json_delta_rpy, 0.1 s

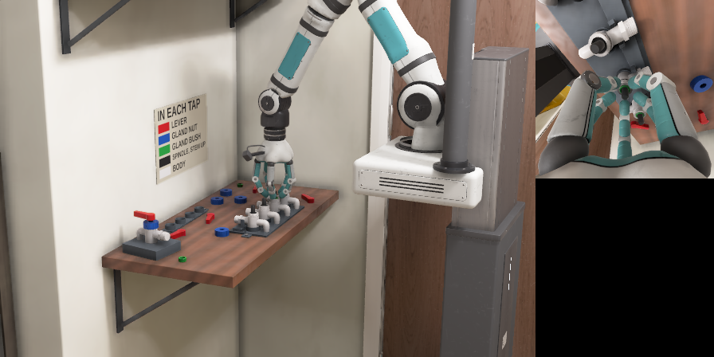R 487 -32 69, 0 0 -100, 26 -97 0, 30, tips 0 -23 146, 21 -7 147, 13 18 147, -14 19 146, -22 -7 147. Base. Camera -485 1873 666, 45 -86 -25, -89 -46 0

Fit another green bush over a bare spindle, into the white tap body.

{"arm": {"position": {"x": 0.7, "y": 9.8, "z": 8.8}, "rotation": {"roll": 0.0, "pitch": 0.0, "yaw": -0.3}}}
